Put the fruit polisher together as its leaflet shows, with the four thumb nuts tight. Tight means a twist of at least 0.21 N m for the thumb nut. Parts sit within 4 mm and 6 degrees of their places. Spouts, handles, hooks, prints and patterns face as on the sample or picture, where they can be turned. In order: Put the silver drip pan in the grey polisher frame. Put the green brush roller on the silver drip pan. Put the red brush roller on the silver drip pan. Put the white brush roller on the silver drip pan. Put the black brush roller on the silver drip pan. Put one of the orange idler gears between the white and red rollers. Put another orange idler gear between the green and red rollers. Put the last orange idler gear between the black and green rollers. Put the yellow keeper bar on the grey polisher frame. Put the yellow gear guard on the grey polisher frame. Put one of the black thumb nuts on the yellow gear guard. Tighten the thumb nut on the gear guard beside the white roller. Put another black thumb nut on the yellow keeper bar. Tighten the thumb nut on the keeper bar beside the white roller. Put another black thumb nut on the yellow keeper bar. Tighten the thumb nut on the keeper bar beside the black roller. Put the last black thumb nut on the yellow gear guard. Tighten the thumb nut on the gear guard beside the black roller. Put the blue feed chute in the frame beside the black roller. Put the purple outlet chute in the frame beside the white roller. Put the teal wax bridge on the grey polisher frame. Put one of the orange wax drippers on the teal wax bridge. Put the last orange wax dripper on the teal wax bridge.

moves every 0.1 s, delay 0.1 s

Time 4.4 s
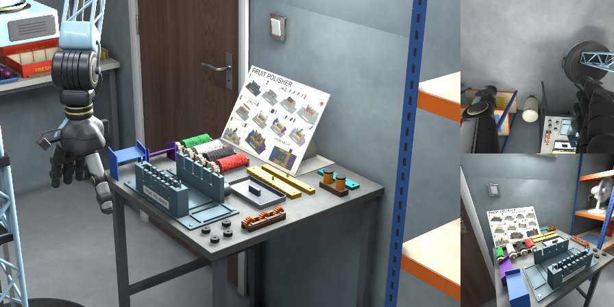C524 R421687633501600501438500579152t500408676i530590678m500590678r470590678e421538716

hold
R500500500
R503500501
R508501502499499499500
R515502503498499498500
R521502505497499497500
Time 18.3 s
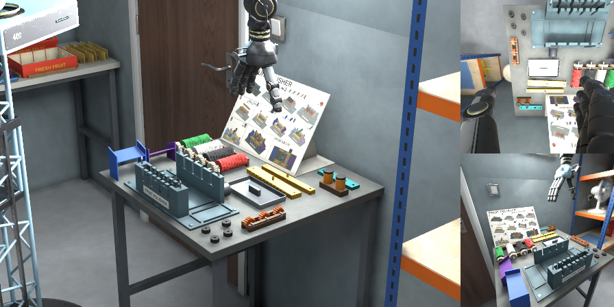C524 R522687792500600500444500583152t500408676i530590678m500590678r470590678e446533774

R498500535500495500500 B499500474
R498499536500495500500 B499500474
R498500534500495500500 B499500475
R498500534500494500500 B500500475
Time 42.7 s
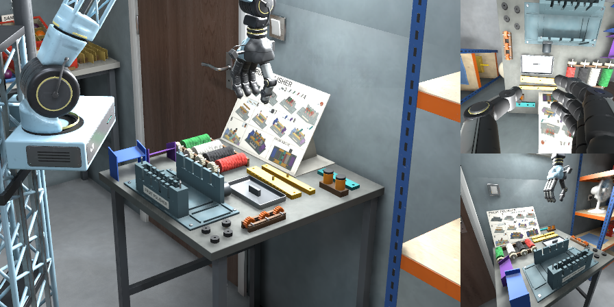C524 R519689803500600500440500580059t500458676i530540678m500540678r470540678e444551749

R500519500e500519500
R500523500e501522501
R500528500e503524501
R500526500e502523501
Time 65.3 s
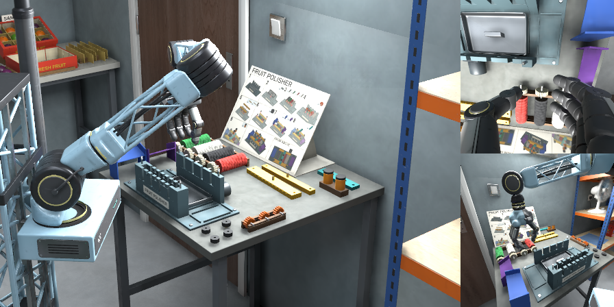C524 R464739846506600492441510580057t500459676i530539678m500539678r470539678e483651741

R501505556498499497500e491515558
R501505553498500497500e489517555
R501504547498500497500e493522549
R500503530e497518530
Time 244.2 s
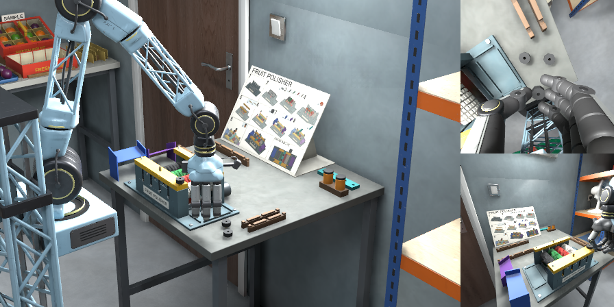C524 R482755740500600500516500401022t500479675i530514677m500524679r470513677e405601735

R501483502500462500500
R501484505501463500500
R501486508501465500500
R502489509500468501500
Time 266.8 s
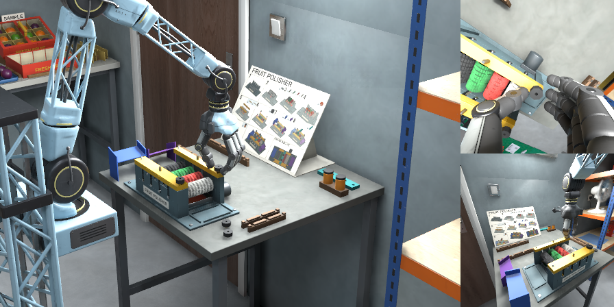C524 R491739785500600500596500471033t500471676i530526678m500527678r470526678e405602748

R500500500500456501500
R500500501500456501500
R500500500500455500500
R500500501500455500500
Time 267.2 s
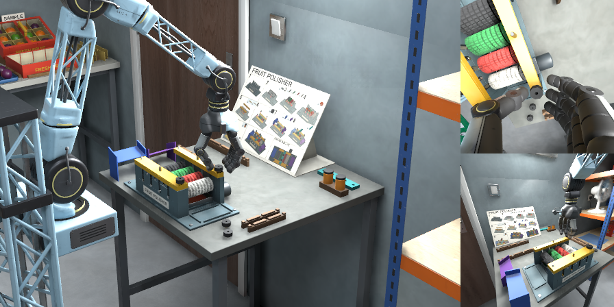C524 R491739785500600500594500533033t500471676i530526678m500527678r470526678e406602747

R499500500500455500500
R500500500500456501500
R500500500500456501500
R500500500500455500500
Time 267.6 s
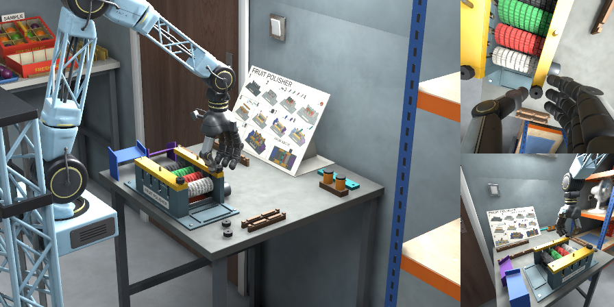C524 R491739785500600500556500583033t500471676i530526678m500527678r470526678e406602746

R500500500500455500500
R499500500500455500500
R499500500500456500500
R499500500500456500500
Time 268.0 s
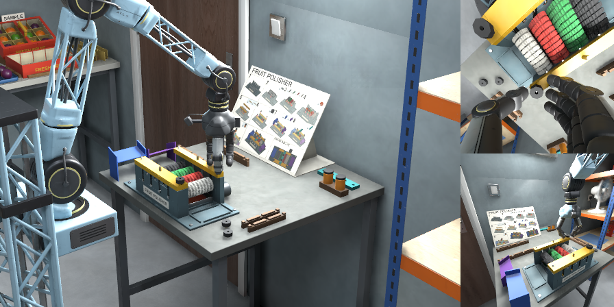C524 R491739785500600500497500600033t500471676i530526678m500527678r470526678e407602745

R500499500500455501500
R500500500500455501500
R500500499500455500500
R499500499500456500500
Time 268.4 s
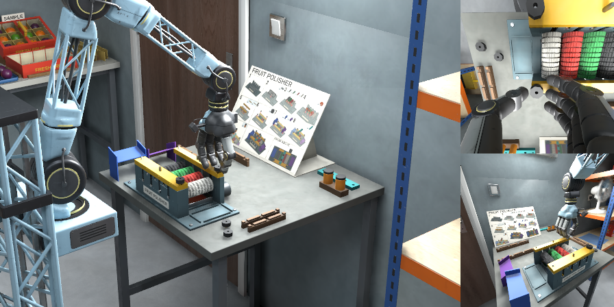C524 R491739785500600500438500579033t500471676i530526678m500527678r470526678e407602744

R500500500500456500500
R500501500500456500500
R500501499500455500500
R499502499500460501500
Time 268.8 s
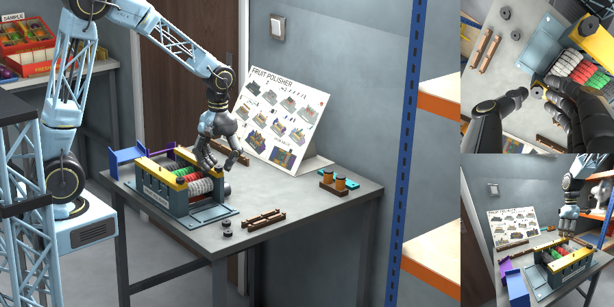C524 R491739785500600500404501528033t500471676i530526678m500527678r470526678e407602743

R500502500500475501500
hold
R500499500
hold
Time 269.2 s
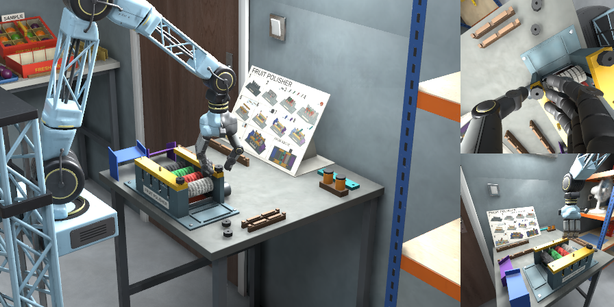C524 R491740785500600500401500489033t500471676i530526678m500527678r470526678e408602742

hold
Rt500503500i500497500m500497500r500497500
R501500501t500507500i500494500m500493500r500493500
R502500501500502500500t500510500i500490500m500490500r500490500
R501500500500504500500t500502500i500501500m500501500r500501500
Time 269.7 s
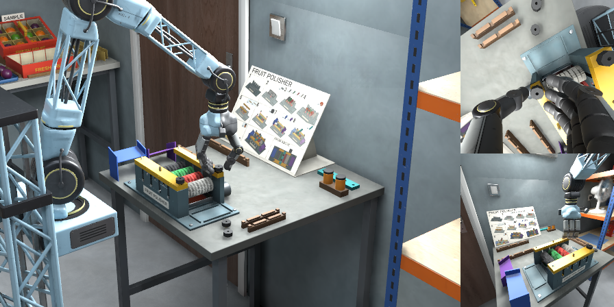C524 R491740785500600500400500490028t500473676i530524678m500524678r470524678e408602742

R501500500500507499500t500501499i500502500m500499499r500502500
R500501500500511499500t500505497i500501499m500496498r500501499
R500500500500519500500t500509496i500497498m500493497r500497498
R500500500500527500500m500494498
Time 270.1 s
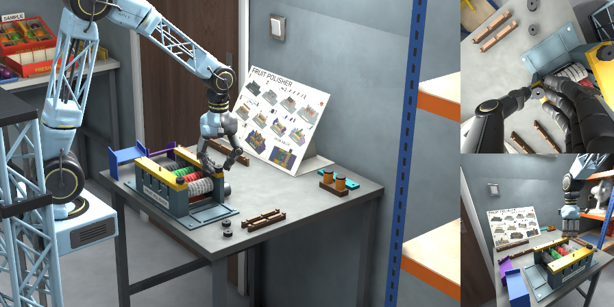C524 R491740785501600500400501500025t500476675i530522678m500524678r470522678e408602742

R500500500500535500500t500509497i500496499m500493498r500496499
R499499500500541500500
R499499500500544500500
R499499500500545500500
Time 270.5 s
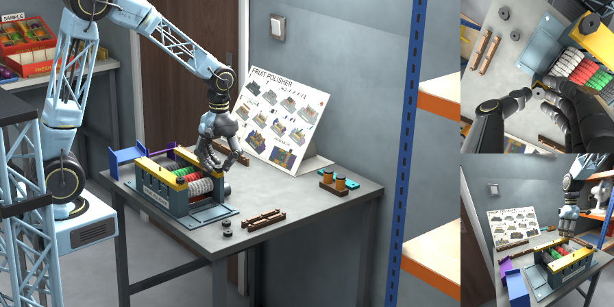C524 R491740785500600500410500544022t500478674i530518676m500523678r470518676e408602743

R499499500500545499500r500499500
R499499500500544499500
R499499501500544500500
R499499501500545500500i500499500
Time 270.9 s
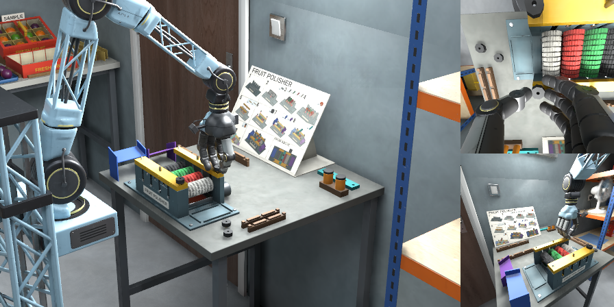C524 R491740784501600500454500589022t500478675i530517676m500523678r470517676e407602744

R499499501500545500500
R499499501500545500500t500509497
R499500502500545500500
R499499502500545500500
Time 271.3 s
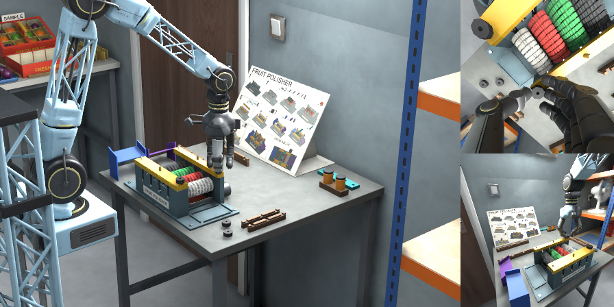C524 R491740784500600500515500599022t500478675i530517676m500523678r470516676e407602745

R499499502500544499500
R500499502500544499500
R500499502500545500500
R500499503500545500500
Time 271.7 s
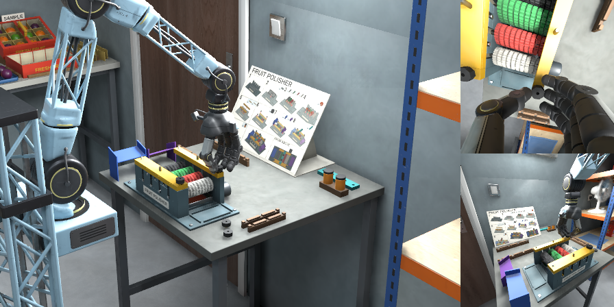C524 R491740784500600500570500571022t500477675i530516676m500523678r470516676e406602746

R500499503500545500500
R500499503500544499500
R501499502500545499500m500493498r500499500
R501499502500545499500
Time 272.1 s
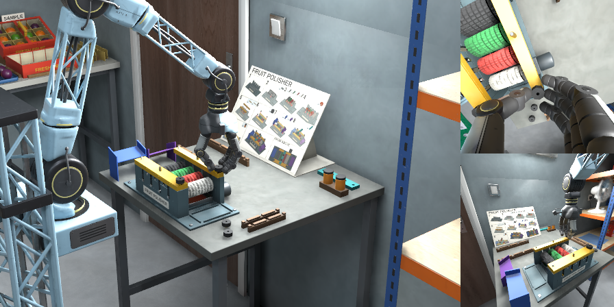C524 R491740784500600499599500516021t500478675i530516676m500523678r470516676e406602747

R502499502500545499500
R502499502500544499500
R502499501500544499500
R502499501500545500500
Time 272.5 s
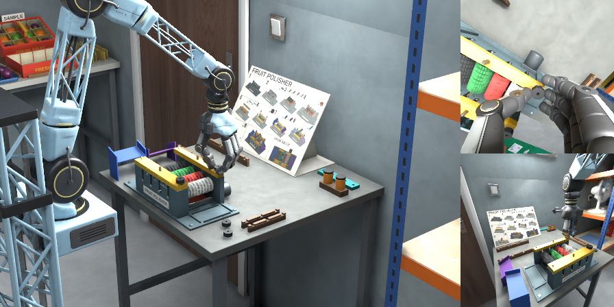C524 R490740784500600499589500454021t500478675i530516676m500523678r470516676e405602748

R502499501500545500500m500492498
R502499501500545499500
R502499500500545499500
R502499500500545499500i500499500
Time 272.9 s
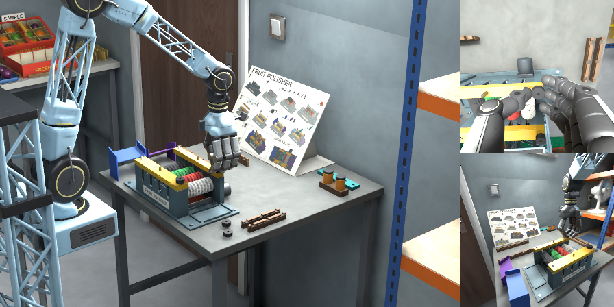C524 R491740785500600499545500411021t500478675i530516676m500523678r470515676e405603750

R502499500500544499500
R502499500500544499500
R502499500500545500500m500491497
R501499499500545500500
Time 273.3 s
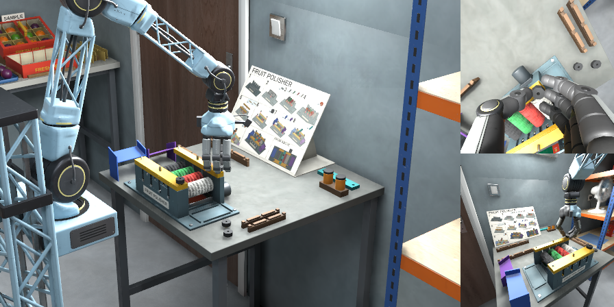C524 R491740785500600500484500401021t500479675i530516676m500524678r470515676e404603751

R501499499500545499500m500490497
R501499499500544499500
R501499499500540500500
R501499499500534500500e497501508
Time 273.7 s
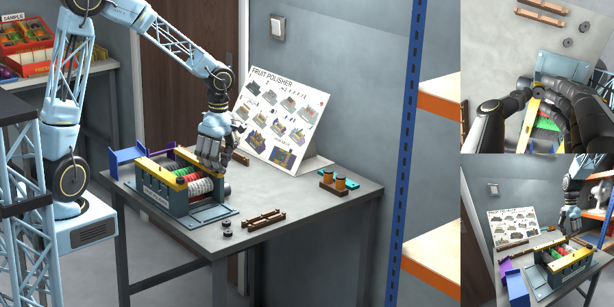C524 R491740785500600500429500430021t500479675i530516676m500523678r470515676e403603752

R500499500500521500500
hold
Rt500506499i500501501m500491498
Rt500505499m500492498r500501501
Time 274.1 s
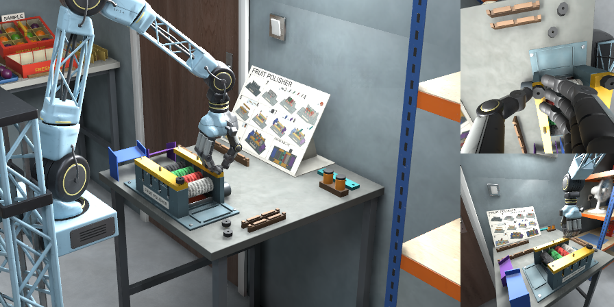C524 R491740785500600500410500457021t500479675i530516676m500523678r470515676e403603755

Rt500501500i500503501m500493498r500503501
Ri500501500m500497499r500501500
R499499499500499500500t500500499i500499499m500500499r500499499
R499499499500494500500i500499499m500501500r500499499
R499498499500487500500t500500499
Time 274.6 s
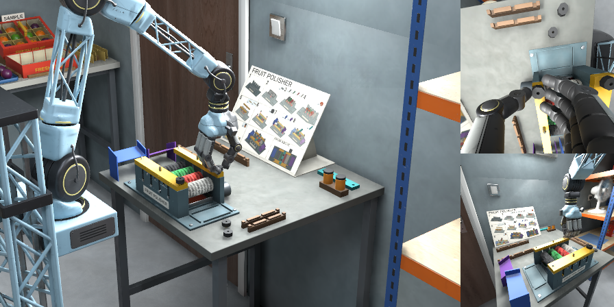C524 R491740785500600500411500455024t500477675i530517676m500524678r470516676e403603754

R499498499500477500500t500500499i500501500m500501500r500501500
R500499500500466500500t500499500i500502500m500502500r500502500
R500500500500458500500t500497500i500505500m500504500r500505500
R500500500500455500500t500497500m500503500
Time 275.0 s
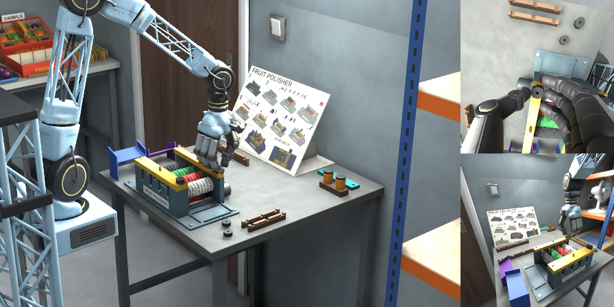C524 R491739784500600500433500426026t500476675i530518676m500526679r470517676e402603753

R500500499500455500500t500497500
R500500500500456500500i500504501m500500499r500504501
R501500500500456501500t500498501i500504502m500499500r500505502
R500500500500455501500i500504502m500499500
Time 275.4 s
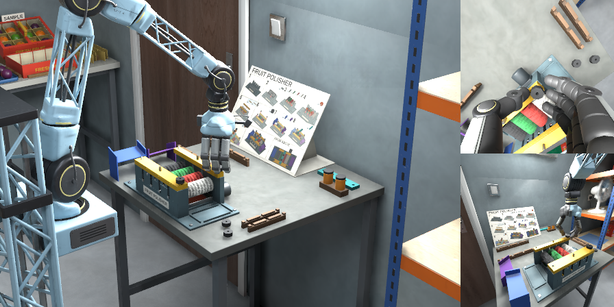C524 R491739784500600500490500401031t500473675i530523676m500528678r470522676e403603751

R501500500500455500500i500503501r500503501
R500500500500455500500
R500500500500455500500
R501500500500456500500
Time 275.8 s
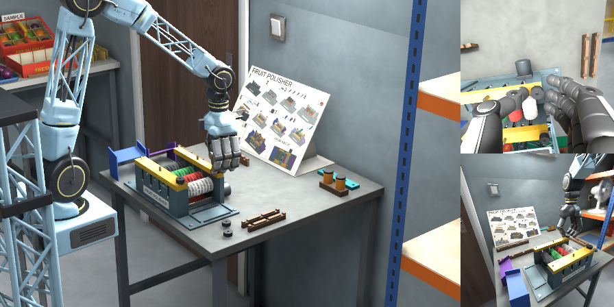C524 R491739784500600499551499414032t500471676i530526678m500527678r470526678e404603750

R501500500500456500500r500501500
R500499501500456501500
R500500500500455501500
R500500500500455501500
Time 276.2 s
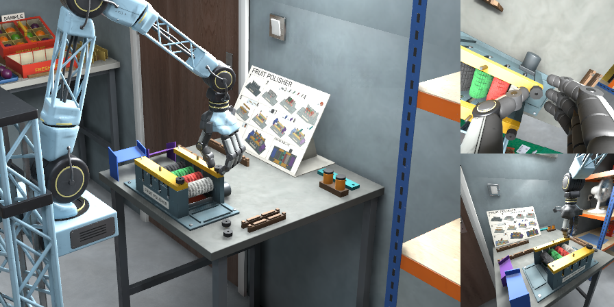C524 R491739785500600499592500460032t500471676i530526678m500527678r470527678e405602749

R500500500500455500500
R500500501500456500500
R500500501500456500500
R500500500500455501500
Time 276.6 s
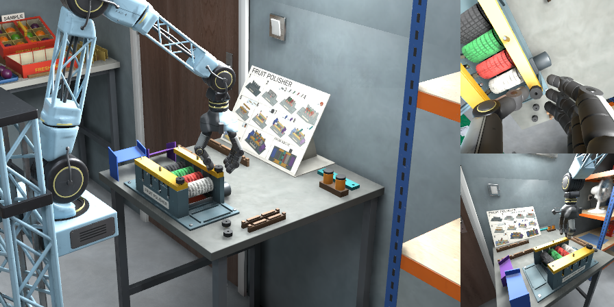C524 R491739785500600499598500522032t500471676i530526678m500527678r470527678e405602748

R500499500500455501500
R500500500500455500500
R500500500501456500500
R499500500500456500500
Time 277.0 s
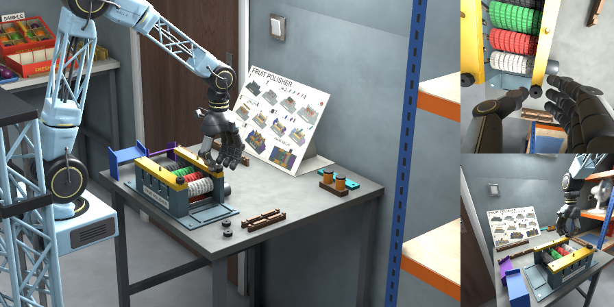C524 R491739785501600499565500576032t500471676i530526678m500527678r470527678e406602747

R500500500500455501500
R499500501500455501500
R500500500500455500500
R499500500500455500500
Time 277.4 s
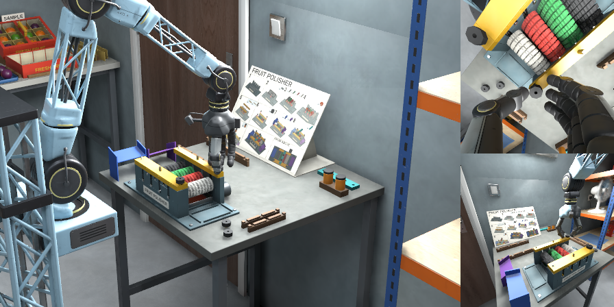C524 R491739785500600500508500600032t500471676i530526678m500527678r470527678e407602746

R499500500500456500500
R500500500500456500500
R500499499500455500500
R499500499500455501500
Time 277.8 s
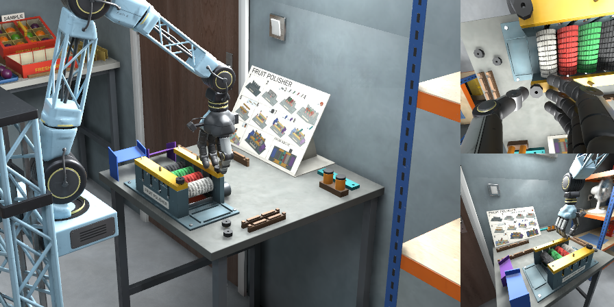C524 R491739785501600500448501585032t500471676i530526678m500527678r470527678e407602744

R499500500500456501500
R500500500500456500500
R500500500500455500500
R500500499500456500500
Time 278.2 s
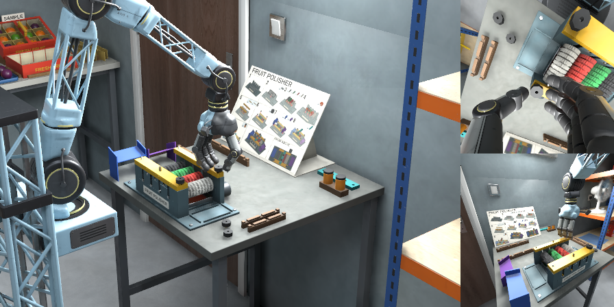C524 R491739785500600500408500538032t500471676i530526678m500527678r470527678e407602743

R500501499500466500500
R500502499500479500500
R500502500500490500500
hold
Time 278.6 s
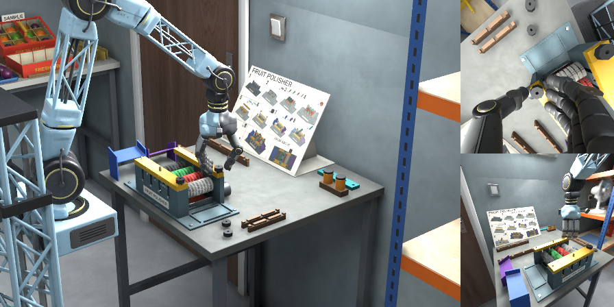C524 R491740785500600500400500497032t500471676i530526678m500527678r470527678e408602742

hold
R500500500t500501500m500498500
R501501500500501500500t500505500i500496500m500495500r500496500
R501501499500503500500m500495500
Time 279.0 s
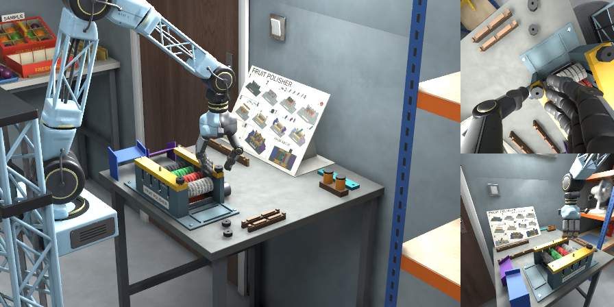C524 R491740785500600500400500496031t500472676i530526678m500526678r470527678e408602743

R501500499500505500500t500505500i500496500m500494500r500496500
R501500500500509500500t500505500i500496501m500499500r500496501
R501500500500514500500t500500499i500496500r500496500
R500500500500522500500i500495500r500495500
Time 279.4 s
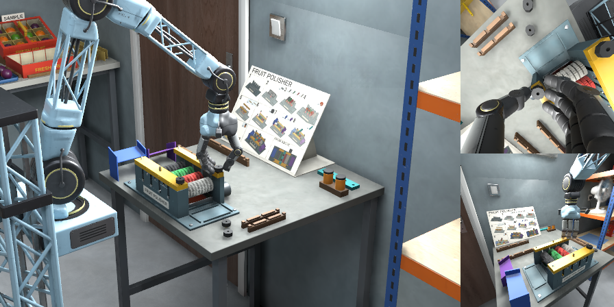C524 R491740785500600500400500505025t500476676i530521678m500525679r470522678e408602743

R500500500500530500500t500499500i500494500m500499499r500495500
R500500500500538500500i500495500r500495500
R500500500500542500500i500495500r500495500
R500500500500544500500i500494500r500495500
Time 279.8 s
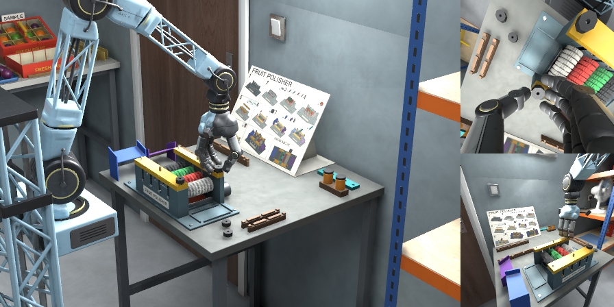C524 R491740785500600500412500548026t500475676i530515678m500524678r470516678e408602743

R500500500500545499500i500495500r500495500
R500500500500545499500i500494500r500495500
R499499500500544500500r500495500
R499499500500544500500t500503499i500499499m500498499r500499499
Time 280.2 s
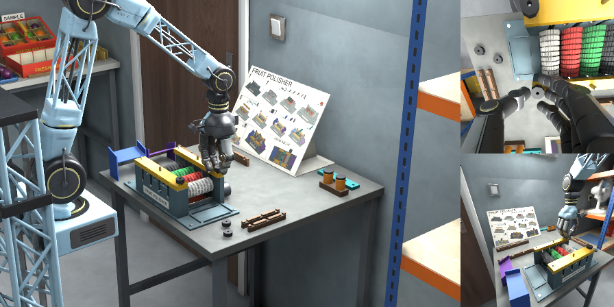C524 R491740785501600500458500591026t500475676i530509678m500524678r470510678e407602744

R500500500500545500500t500511497i500496498m500494499r500496498
R499500500500545500500t500518493i500493496m500491497r500494496
R499500500500545500500t500521492i500491496m500489497r500492497
R499500501500545500500i500494497
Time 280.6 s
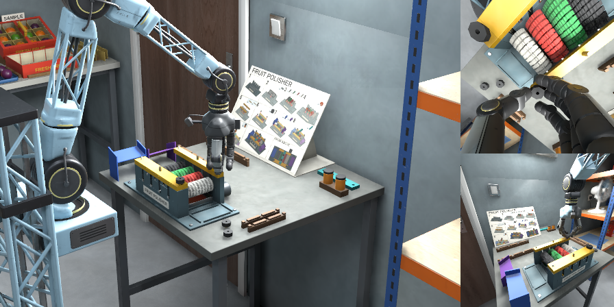C524 R491740784500600500519500598022t500478676i530503676m500523678r470505675e407602745

R500500502500545500500m500488497
R500500502500544500500i500498500m500487496r500498499
R501499503500544499500
R501499503500545499500
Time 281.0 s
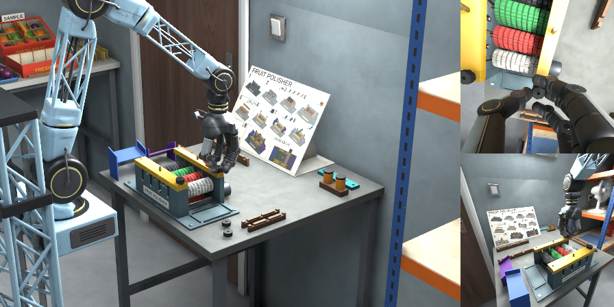C524 R491740784500600500573500568021t500479675i530499674m500524678r470500674e406602746

R501499503500545500500
R502499503500543500500
R502499503500536500500
R502499502500530499500
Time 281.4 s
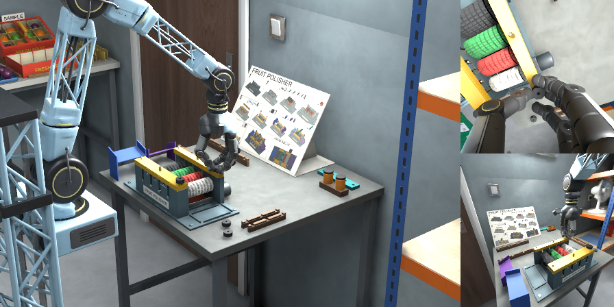C524 R490740784500600500599500513021t500479675i530498674m500524678r470500674e405602747

R503499502500528499500
R503499502500527499500
R503499502500527500500t500517493m500486496
R503499501500527500500
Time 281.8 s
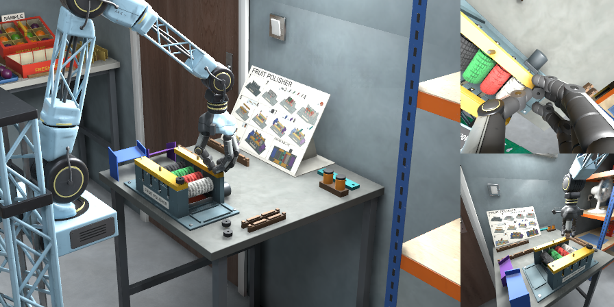C524 R490740784500600499597500474021t500479675i530498674m500524678r470500674e405602748

R503499501500527500500
R503499501500527499500
R503499501501527499500
R503499501501527499500
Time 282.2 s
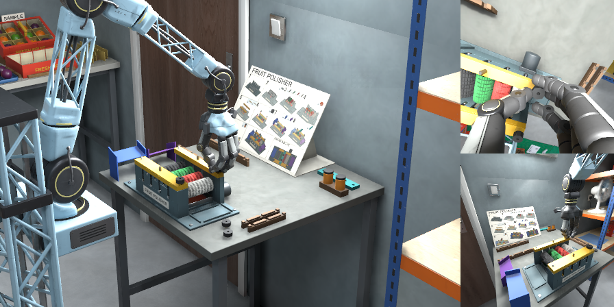C524 R490740785500600499580499440021t500479675i530498674m500524678r470500674e405602749

R503499500500527500500
R503499500500527500500
R504499500500527500500e499501506
R503499500500527499500m500485495e498500506
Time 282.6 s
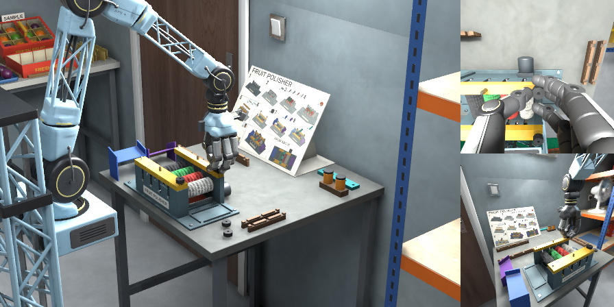C524 R490740785500600500552500415021t500479675i530498674m500524678r470500674e404603750

R503499500500528499500
R503499499500528499500
R504499499500528500500
R504499499500525500500
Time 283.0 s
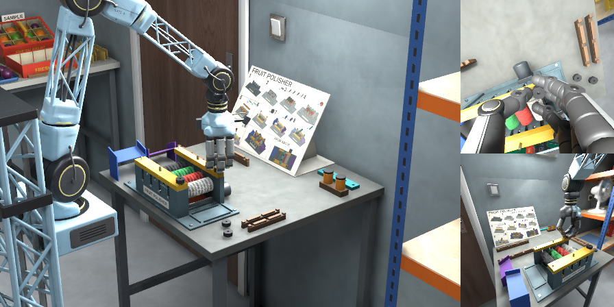C524 R490740785500600499516499401022t500480675i530498674m500525678r470500674e404603751

R504499498501519499500
R504499498501513499500
R503499498500510500500
R502500498500509500500m500484494r500499500
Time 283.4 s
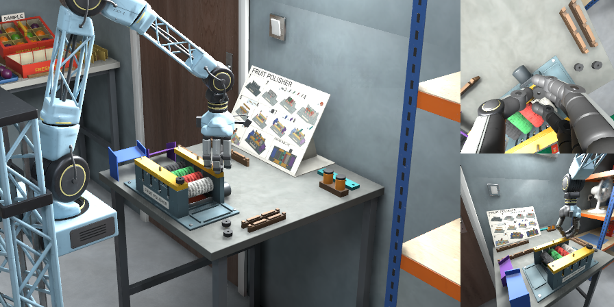C524 R491740785500600500492500400021t500480675i530498674m500524678r470500674e403603752

R502500498500509500500
R501499497500511500500t500516494i500499500m500483495
R501500498499517500500
R501499498500524499500
